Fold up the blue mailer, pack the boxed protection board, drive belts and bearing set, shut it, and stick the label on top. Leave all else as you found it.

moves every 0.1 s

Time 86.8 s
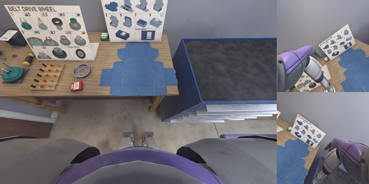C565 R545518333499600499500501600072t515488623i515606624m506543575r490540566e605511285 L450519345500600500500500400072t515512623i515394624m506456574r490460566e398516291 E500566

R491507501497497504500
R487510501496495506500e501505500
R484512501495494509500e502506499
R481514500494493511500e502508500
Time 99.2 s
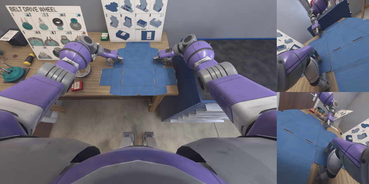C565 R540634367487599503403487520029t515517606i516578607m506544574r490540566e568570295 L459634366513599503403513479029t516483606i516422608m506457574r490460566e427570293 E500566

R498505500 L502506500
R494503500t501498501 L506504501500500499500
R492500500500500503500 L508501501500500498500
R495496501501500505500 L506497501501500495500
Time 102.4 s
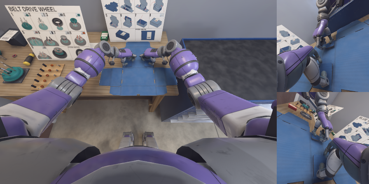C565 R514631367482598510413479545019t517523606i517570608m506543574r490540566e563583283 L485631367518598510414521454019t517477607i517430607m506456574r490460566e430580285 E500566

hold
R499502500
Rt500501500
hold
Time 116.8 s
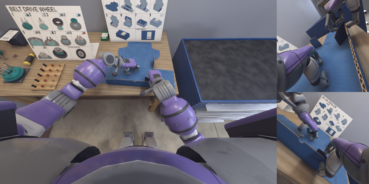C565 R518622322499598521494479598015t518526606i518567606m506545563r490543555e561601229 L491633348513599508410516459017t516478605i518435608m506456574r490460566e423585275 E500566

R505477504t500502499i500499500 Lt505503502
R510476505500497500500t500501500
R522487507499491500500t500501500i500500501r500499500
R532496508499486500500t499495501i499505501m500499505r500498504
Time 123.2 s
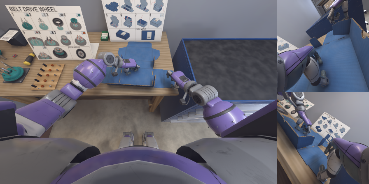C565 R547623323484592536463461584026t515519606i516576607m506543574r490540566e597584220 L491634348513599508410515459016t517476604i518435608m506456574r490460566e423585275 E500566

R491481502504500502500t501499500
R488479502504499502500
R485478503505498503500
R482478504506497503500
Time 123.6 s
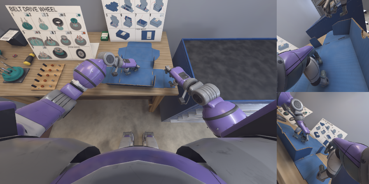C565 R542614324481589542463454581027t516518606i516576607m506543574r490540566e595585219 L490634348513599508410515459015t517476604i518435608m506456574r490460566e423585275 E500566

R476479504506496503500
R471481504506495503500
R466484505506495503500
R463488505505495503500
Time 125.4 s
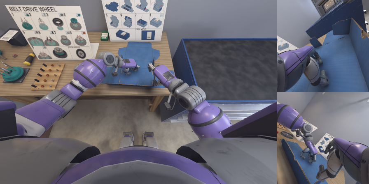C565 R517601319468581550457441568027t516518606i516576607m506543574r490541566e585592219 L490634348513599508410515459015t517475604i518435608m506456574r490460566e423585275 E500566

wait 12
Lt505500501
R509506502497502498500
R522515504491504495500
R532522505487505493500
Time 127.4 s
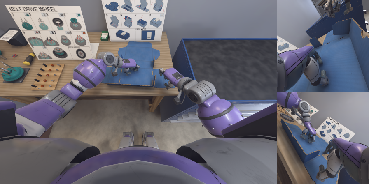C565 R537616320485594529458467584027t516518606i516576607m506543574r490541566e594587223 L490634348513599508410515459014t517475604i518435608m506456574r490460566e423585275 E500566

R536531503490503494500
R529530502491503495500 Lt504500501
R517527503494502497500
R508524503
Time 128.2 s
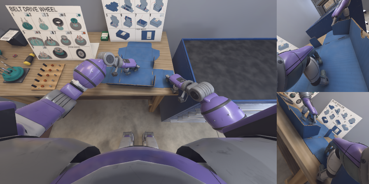C565 R550633321492598518459480589027t516518606i516576607m506543574r490541566e597584227 L490634348513599508410515459014t517475604i518435608m506456574r490460566e423585275 E500566

R501504507 Lt505500501
hold
Rt499500500
hold
R501504503501500501500t499501500 L504519497
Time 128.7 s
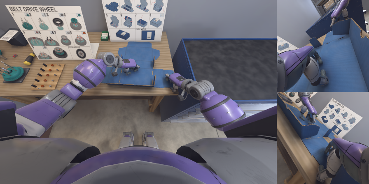C565 R550633323493598517459481589028t517517607i516576607m506543574r490540566e597585228 L490634348513599508410515459014t517474604i518435608m506456574r490460566e423585275 E500566

R501504503503500502500 L501520498
R501503503504500502500 L500520499
R501503504505500502500 L500520498
R501501504506499503500t498501500
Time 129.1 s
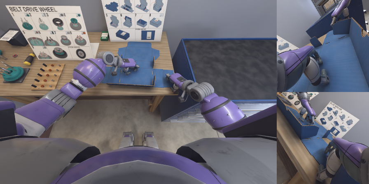C565 R550633323490597523460475588028t517517607i516576607m506543574r490541566e597585226 L489634349513599507410515459013t519473604i518435608m506456574r490460566e422585276 E500566

R500498504506499503500 Lt502501502
R500495504506500503500
R499491504506500503500
R498488503505500502500 Lt501501502
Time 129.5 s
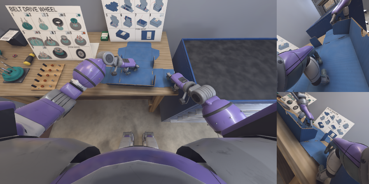C565 R550630324486594531461467586028t516517607i516576607m506543574r490541566e598584223 L489634348513599507410515459012t520473604i518435608m506456574r490460566e422585275 E500566

R497485503505500502500t499501499
R497489503503500502500
R499494503 Lt500501502
hold
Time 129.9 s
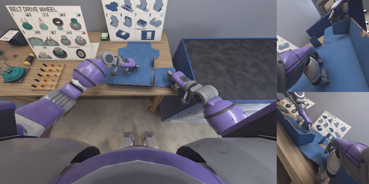C565 R549626324485593534462463584028t516517607i516576607m506543574r490540566e598583221 L489634348513599507410515459012t519472604i518435608m506456574r490460566e422585275 E500566

hold
hold
R497492504502499501500t500502499 Lt500501501
R494484505504499502500
R491479505504499502500
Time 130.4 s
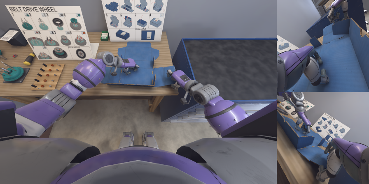C565 R548622325483591537461460583027t516517607i516576607m506543574r490541566e598583221 L489634348513599507410515458012t519472604i518435608m506456574r490460566e422585275 E500566

R488478504504499502500 Lt500501502
R484477505505498503500
R479477505506497503500 Lt500501501
R474478505506496503500
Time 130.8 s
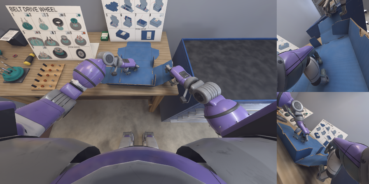C565 R541612325479588543461452579027t516518606i516576607m506543574r490540566e596584221 L489634348513599507410515458011t518472604i518435608m506456574r490460566e422585275 E500566

R469479506506496504500 Lt499501501
R465483506506495504500e480516508
R461487507506494504500e477517510
R459493507504495503500e476516513
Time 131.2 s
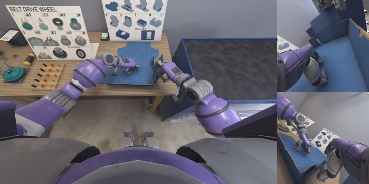C565 R526604327472583548457444571028t514517607i516576607m506544575r490541566e588590224 L490634348513599507410515458011t517472604i518435608m506456574r490460566e422585275 E500566

R461497505503495502500t502502499e477514512
R479496490t504503498e490505494 Lt501501502
R497494477
R504496481
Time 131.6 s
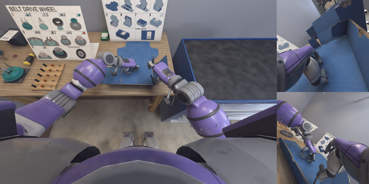C565 R517602322469581549455441568026t517519606i516576607m506543574r490541566e584593222 L490634348513599507410515458010t518471604i518435608m506456574r490460566e423585275 E500566

Rt500499500
Rt499498501
hold
hold
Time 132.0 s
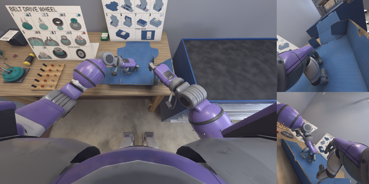C565 R517601320468581550455441567027t516518606i516576607m506543574r490541566e585592220 L490634348513599507410515458010t518471604i518435608m506456574r490460566e422585275 E500566

Lt501502502
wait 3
Rt501500501i500501502
Rt502496508i499507510
Rt503486515i498518516
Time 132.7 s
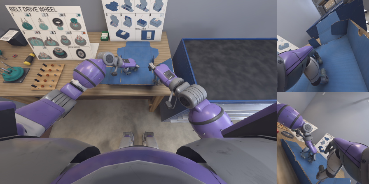C565 R517601320468581549455441567028t516517607i516577609m506543574r490541566e585592220 L490634348513599507410515458010t518471604i518435608m506456574r490460566e422585275 E500566

Rt500477515i499523513
Rt497476508i501517506
Rt499484501
Rt499494499i501504499
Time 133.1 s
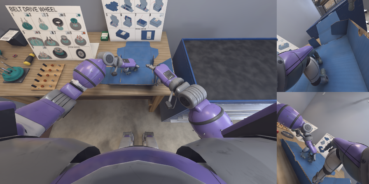C565 R517601320468581549455441567066t516492624i515602624m506543574r490541566e585592220 L490634348513599507410515458010t518471604i518435608m506456574r490460566e422585275 E500566

Rt499498499i500503499
hold
Rt499499500 Lt502502502
hold
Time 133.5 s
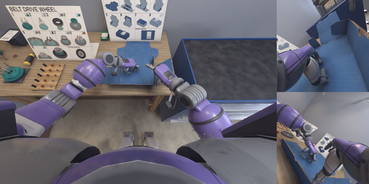C565 R517601320468581549455441567072t515488623i515606623m506543574r490541566e585592220 L490634348513599508410515458010t518471604i518435608m506456574r490460566e422585275 E500566

hold
hold
hold
hold
Lt501503503
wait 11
Lt501502503
hold
hold
hold
R500501502 Lt501503502
hold
Lt501503503
hold
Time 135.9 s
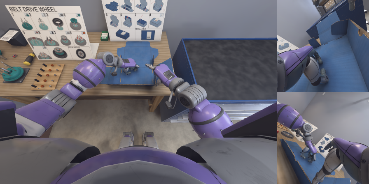C565 R517601320468581549455441567072t515488623i515606623m506543574r490541566e585592220 L490634348513599508410515458010t518471604i518435608m506456574r490460566e422585275 E500566

hold
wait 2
R496502512496495497500t500503501i500497501 L500497495
R493502521492490494500i499494502 L497477493500499497500t501505504i500498500
R492501525491488492500t500505501 L490465492502491496500t501505502
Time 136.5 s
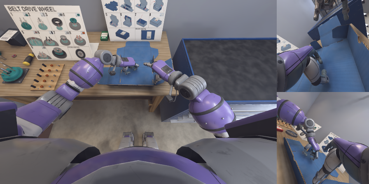C566 R515602324469586540446449567068t515490624i515602625m506543574r490541566e588591229 L488626345514599508412516456014t519474607i518434608m506456574r490460566e419584273 E500566

R492502522491488491500t500502501i500494502 L483469483502485497500t499502500i500497500
R492504520491489492500t500506502i500490502m500500499r500500498 L479474478501482497500t498501499i499497500
R492506519491489492500t500505500i500498500m500500501r500499500 L478476479501481498500t498501499i499497500
R493510519492489493500t500504500i500500499m500500501 L478479479500482499500t499502500i499497500
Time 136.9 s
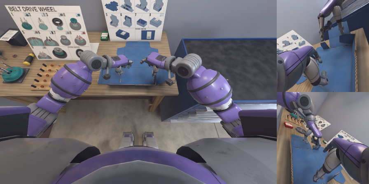C565 R512603332474593526431464562058t515496625i515594627m506543574r490540565e591586253 L481616339515598514425520437017t517476607i517431608m506456574r490460566e409584261 E500566

R493514518494490495500t500503499i500501499r500500501 L476482476499484499500t500502500
R492518515496491496500t500502499i500498499 L472491469497491501500t500503500i500497500
R491522513497491496500t500504500i500497500 L468500462495497504500
R491524512498492497500t500505500i500496500 L466505460495500505500t499504500i499496500
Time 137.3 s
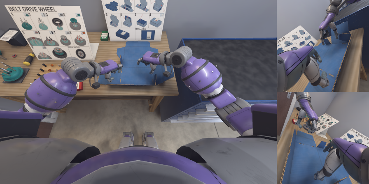C565 R509612340478597515419474552053t515500624i515593625m506543575r490540566e587584265 L466611323510599512435515425023t517479607i517427608m506456574r490460566e398580247 E500566

R491525512498492497500t500506500i500495500 L465506459494500505500t499502500i499498500
R492525511498492497500 L466506459494500504500t499504500i499496499
R492525511498492497500t500505500i500496500 L468508461494500504500i500498500
R494524507499495498500t500501500i500499500 L478522468496499503500i500498500
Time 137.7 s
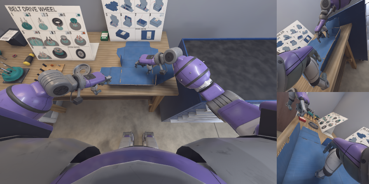C565 R505621344481598510413478544045t515506624i515588625m506543575r490540566e581583272 L453613307504600505435507424028t516483607i516423607m506456574r490460566e384564233 E500566

R498524503500498499500t500505500i500495500m500500499r500500499 L489538477498496502500i500499500
R500521501t500502500i500498500r499500500 L497545489500490500500
R500516500t500503500i500497500r499500500 L502542499502486499500
R500514499t500509500i501492500m500500498r500500499 L502526502501490499500
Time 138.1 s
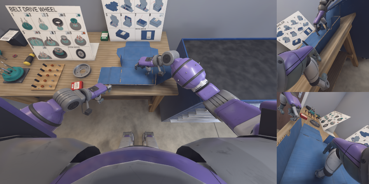C565 R505628346482598510412479542041t516508624i515584625m506543574r489540566e578584274 L451632302504600506447507416029t516483607i516422608m506456574r490460566e389571223 E500566

Rt499501501i500499500m500500501r501500500 L501510502500496500500
Ri500502500m500500501
Rt499500501
hold
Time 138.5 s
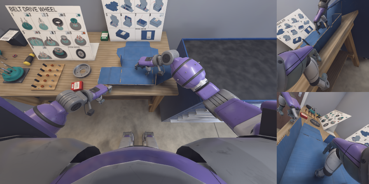C565 R505627346483598509412481543040t517508624i515584626m506543574r490540566e578584274 L451633302503600506448507415029t516483607i516422608m506456574r490460566e392574221 E500566

Rt497501501
Rt497501500 L500499503
L499499504
Rt497501500 L499499503
hold
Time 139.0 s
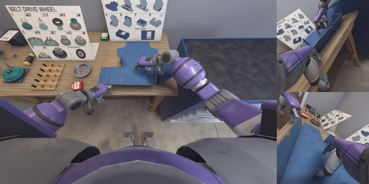C565 R505628346483598509411481543040t516508624i515584626m506543574r490540566e578584274 L451632303503600506448507415029t516483607i516422608m506456574r490460566e391573221 E500566

hold
R500514498t496502501 L504501515501492499500
R500515499 L508502528503485499500t500501500
R500516499 L510501531503482499500i500499500
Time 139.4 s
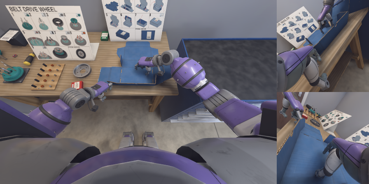C565 R505628346483598509412481543041t516508624i515584626m506543574r490540566e578584275 L453633309504600509458509410029t516484607i516423608m506456574r490460566e398581222 E500566

L511500529504482499500t500502501i499498501
L514499526506482499500
L516499522507483499500t500502502i499497502
Rt496503501 L519496518508484499500
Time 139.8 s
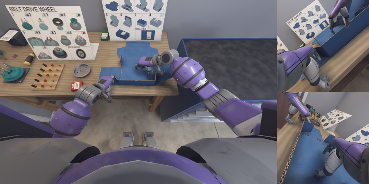C565 R505628346484598509412482543041t516508624i515584626m506543574r490540566e578584275 L458632319503598517484517403032t516486608i516421609m506456574r490460566e417594222 E500566

R500516498501499503500 L522494514509485499500t500499500i500500501
Rt495503500 L526492510510489500500t500496499i501504499m500500499r500500499
L529490508509494500500t500493499i501507498m500500497r500500497e537508495
L524492506t500492498i501508497e516504504
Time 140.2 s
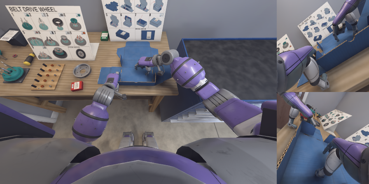C565 R505628346484598508411482543040t516509624i515584626m506543574r490540566e578584275 L469628324500595530501530405027t516482608i516424609m506456573r490460565e437600219 E500566

L517495505500502500500i501505497m500500497r500500497e503502510
L514496503498503501500t501493497i501506497r500500497e500501510
Rt497507501 L515495503498503501500i501505498m501500497r500500497e502502510
L514496503497503501500t502492498m501500497r500500497e503502510
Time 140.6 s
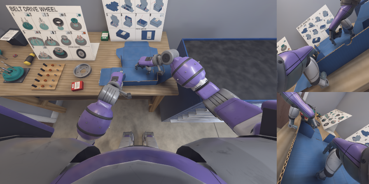C565 R506628346485598509411482543045t511504624i515584626m506543574r490540566e579584275 L473627325501595530499530405021t515479607i517431605m506457572r490460561e438601223 E500566

Rt502511501 L512496502496503500500t502491498i500504500m501500497r500499497e504502509
Rt503513501 L511495502497503500500t502490498i500504500
Rt505515501 L510497501497502501500m501500497r500499498
Rt506516501 L508497502496502501500i500502500m500500497r500499498
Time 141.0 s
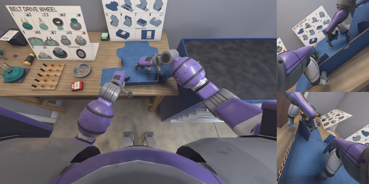C565 R506628346485598509411483543044t507505623i515584626m506543574r490540566e578584275 L477626325502597525495525403017t516477607i518435605m506456570r490459558e438601225 E500566

Rt510514501 L505498502496502501500i500501501m500500497r500499498
Rt511514501 L503498501t502491497i500502500m500500497e498501507
Rt511514501 L503498501t502493498i500500501m500500497r500499499e495500505
Rt509516501 L502499501t501493497i500501499m500500497e497500504
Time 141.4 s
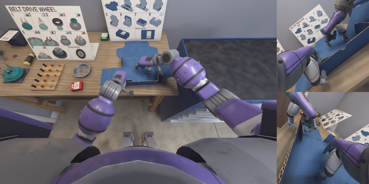C565 R506628346485598510411483542042t509506624i515584626m506543574r490540566e578584275 L478626324502598521493521403012t516473607i518437606m506455566r490458556e437601228 E500566

Rt509516500 L502499501t501493497i500501499m500500497e500500502
Rt509517500 Lt502490496i501505499m500500497
Rt509517500 Lt502491497
Rt509517500
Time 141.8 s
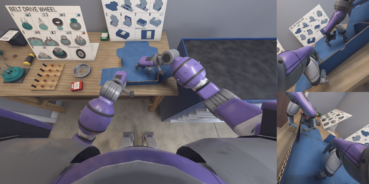C565 R506628346485598510411483542042t509507624i515584626m506543574r490540566e578584275 L479626323501598521493521402009t516471607i519441605m506455565r490457556e437601228 E500566

Li500501500
Rt509518500
L501499503
Rt509519500 Lt502493496
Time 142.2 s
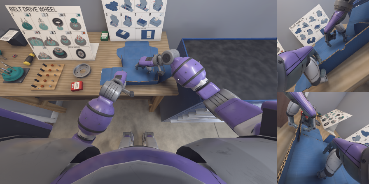C565 R506628346485598510411483542041t509508624i515584626m506543574r490540566e579584275 L478625323501598521493521402007t516470607i519442605m506454565r490457556e436601228 E500566

hold
hold
Lm500500498
Rt510519500
hold
hold
Rt510519499
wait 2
Rt510519499
hold
R495515497 Lt502494497m500501499
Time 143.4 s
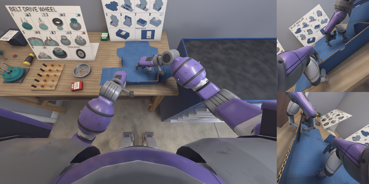C565 R506628346485598510411482542037t510512624i515584626m506543574r490540566e579584275 L478626323501598521493521402007t516469607i519442605m506454565r490457556e436601228 E500566

R496515497t509516500 L503496504500498500500t502495498i500499501m500501500r500501502e503500503
R497515498t509515500 L504493504500496500500t501499499i499496502m500501503r500501505e504501505
R498515498 L504489503501496500500t501501499i499494502m500503506r500502509e505501506
R499515497t508511500 L502486502500497500500m500502506r500502508e500501509
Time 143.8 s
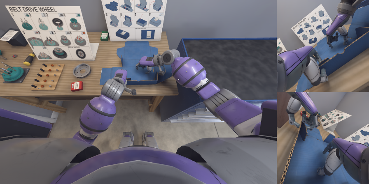C565 R506628347484598510411482542033t513516624i515584626m506543574r490540566e578584274 L479623324501598521497521402008t517469608i518438607m506455568r490459561e437601230 E500566

Rt507509500 L499479503t500505500i499495501r500501505e499501513
R496515497t506506501 L495475503499501500500t500503499m500500502e497500513
Rt506505501 L483484505499506500500t499507499i499495500m500500502r500500501e479496510
Rt505503501 L471495507500512500500t500503499i500498500
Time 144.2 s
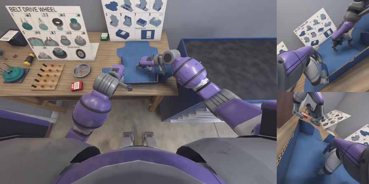C565 R507628347484598510411481542032t514517624i515584626m506543574r490540566e579584274 L477614324501598521495521402016t517475607i517432608m506456573r490460566e433601234 E500566

Rt505502501 L464500507500516500500t499505500i499495500m500500502
Rt505501501 L465502505500516500500t500501500m500500501
Rt505500501 L464510503500514500500t499503500i499495500
Rt505499500 L464519501499513500500
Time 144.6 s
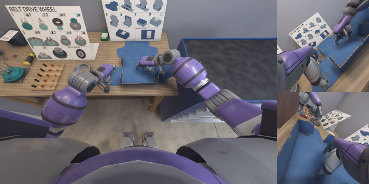C565 R507628347484598510411481542033t514516625i515584626m506543574r490540566e579584274 L462615326505598521473521406022t517479607i516427608m506456574r490460566e411592234 E500566

Rt505498500 L462525499499513500500t500503500i500497500
Rt505497501 L464528497500512499500t500502500
Rt505496501 L475528499500508499500t500502500
Rt505496501 L486526501500504500500i500499500
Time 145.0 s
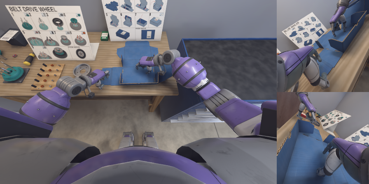C565 R507628347483598510411481542035t513514624i515584626m506543574r490540566e579584274 L448627325509598519457521412027t516482607i516424608m506456574r490460566e396579231 E500566

Rt505496501 L495522501
Rt505495501 L499517501
Rt505494501 L500510501
Rt505493501
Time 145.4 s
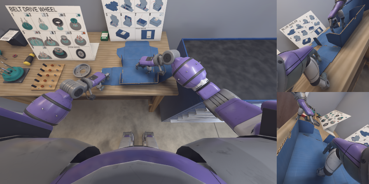C565 R506628347483598510411480542035t513514624i515584626m506543574r490540566e579584275 L446633325509598519456521413027t516482606i516424608m506456574r490460566e396580231 E500566

hold
Rt505492501
hold
R499513496t505491501 L500502499t500501500
R499510495 L500501497
R500509492t506490501 L500501496t500502500
